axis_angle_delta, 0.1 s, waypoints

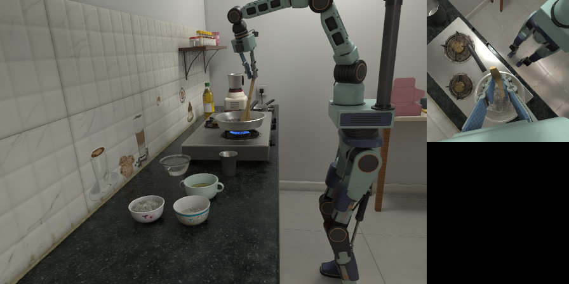R 473 11 380, -21 -24 -95, -88 47 7, 20. Base. Camera 333 1489 501, 22 -93 -29, -97 -21 -6

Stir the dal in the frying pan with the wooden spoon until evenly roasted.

position: -1.5 -1.2 0.5; rotation: -0.12 0.89 0.44 3.1; gripper: 0.0
base: 0.0 0.0 0.0
